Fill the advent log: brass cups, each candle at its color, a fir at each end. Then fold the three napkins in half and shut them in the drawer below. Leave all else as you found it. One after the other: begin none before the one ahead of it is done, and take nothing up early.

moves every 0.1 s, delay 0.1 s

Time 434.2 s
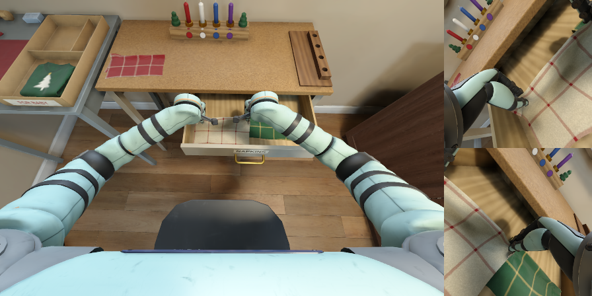C568 R527637340500600494494506600000t513534606i518543606m503542605e589598275 L481639338500600493495493400000t513471605i517460605m504460606e418598275 E500555

R500507513499500500500 L500508513
R500505511 L500506511499500500500e505494508
R500503509500500500500 L500504508
R500502506 L500502506
R500501503500500500500 L500501504
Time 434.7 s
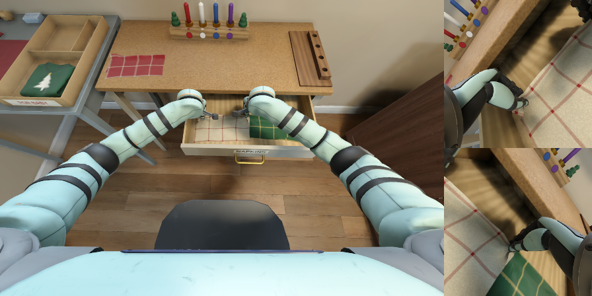C568 R527642347501600492494508600000t513534606i518543606m503542605e585596278 L481644345499600491495491401000t513471605i517460605m504460606e421596279 E500555

R500500502 L500500502
R500499501
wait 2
Lt501486496m500505497
Rt500510497i500497499m500501499 Lt501491497i500501499m500499498
Rt500496499i500508500m500510500 Lt500501499i500490502m499489501
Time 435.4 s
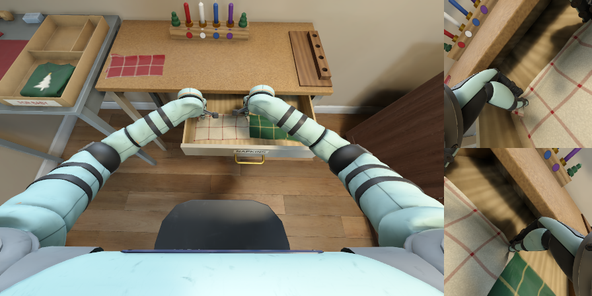C568 R527643349501600492494508600000t513534606i518543606m503542605e584596279 L481644347500600491495491401000t513471605i517460605m504460606e422596279 E500555

Rt500492499i500513501m500513500 Lt500508499i500484501m500480501
Rt500485498i499515500m500513500 Lt500510500i500482501m500484500
Ri500512499m500510500 Lt500509500i500486499m500490498
Ri500505499 Li500493499
Rt500497500
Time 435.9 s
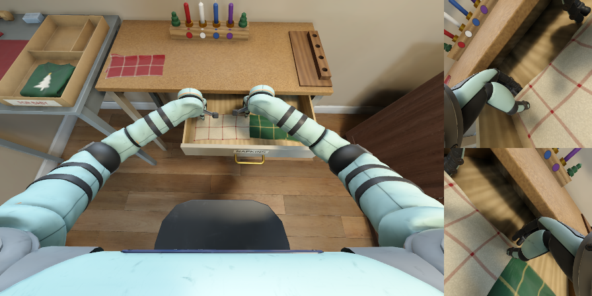C568 R527643349501600492494508600021t513523604i518557606m503556605e584596279 L481644347500600491495491401023t513479605i518444606m503442606e422596279 E500555

hold
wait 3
L500498500
R500498500
L500498500
R500497500
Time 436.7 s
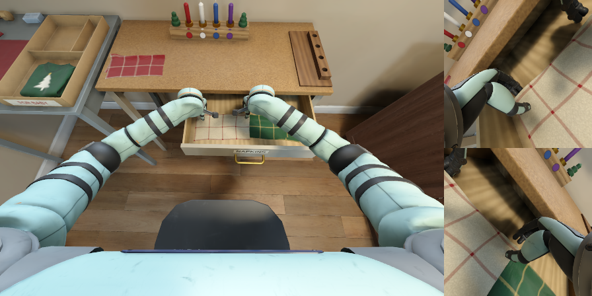C568 R527643349501600492494508600026t513520604i518559605m503559605e584596279 L481644347500600491495491401027t513481604i517441606m503441605e422596279 E500555

hold
L500498500
R500498500
L500497500
hold
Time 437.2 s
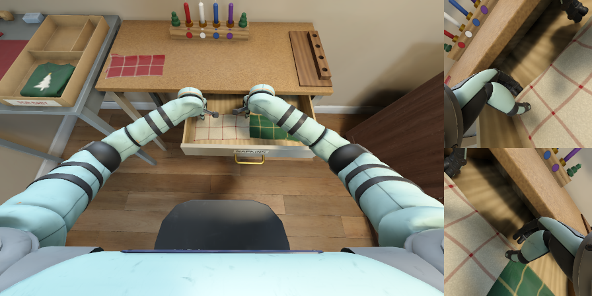C568 R527643349501600492494508600026t513520604i518559605m503559605e584596279 L481644347500600491495491401027t513481604i517441606m503441605e422596280 E500555

hold
hold
hold
R500495499 L500495499501500500500
R500491499502500500500 L500491499502500500500
R500486499504500500500e504496502 L500487498503500500500
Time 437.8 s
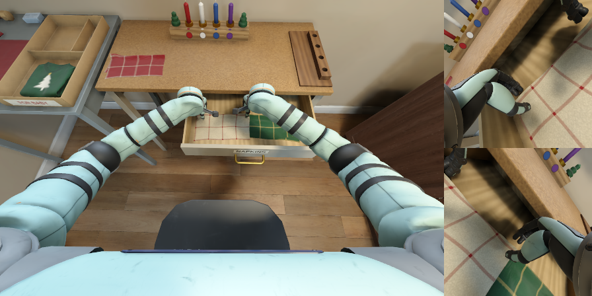C568 R527641349501600492494508600026t513520604i518559605m503559605e584596279 L481643347500600492495492400027t513481604i517441606m503441605e422596280 E500555

R500484499504500500500 L499485498504500500500
R500485498504500500500 L499485499504500500500
R500487498503500500500 L500487499503500500500
R500490499502500500500 L500490499502500500500
R500493499 L500493499502500500500
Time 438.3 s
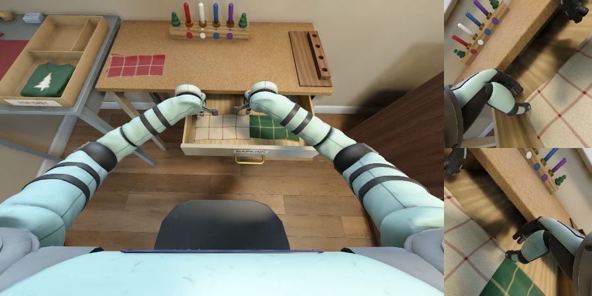C568 R527635349500600499494501600026t513520604i518559605m503559605e587595279 L481636348500600499495499400027t513481604i517441606m503441605e420595279 E500555

R500496499501500500500
hold
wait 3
R500499500
hold
hold
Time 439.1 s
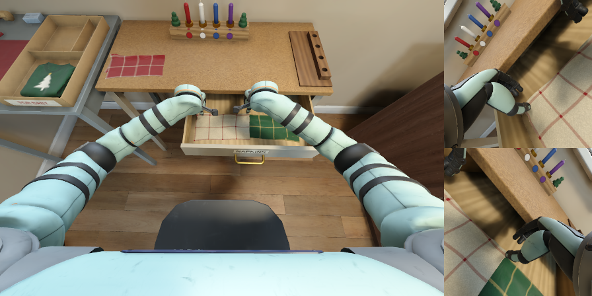C568 R527634349500600500494500600026t513520604i518559605m503559605e587595279 L481635348500600500495500400027t513481604i517441606m503441605e420595279 E500555

hold
R500493499t500495500i500505500m500505500 L500492499t500505500i500495500m500495500
R500486498 L500486498
R500480497t500495500 L500479498
R500475498 L500473499e498492508
